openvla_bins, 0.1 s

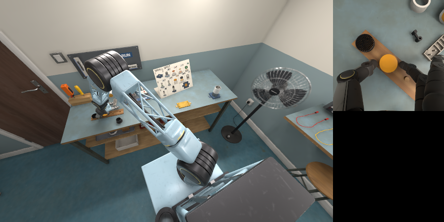R -571 23 1029, -37 33 87, 58 -64 49, 58, tips 0 -42 176, 30 119 162, 0 39 179, -30 123 158. Base. Camera 857, 0 -62 -79

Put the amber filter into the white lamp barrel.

128 128 128 128 128 128 56 128 127 128 128 128 128 128 129 128 128 128 128 128 128 128
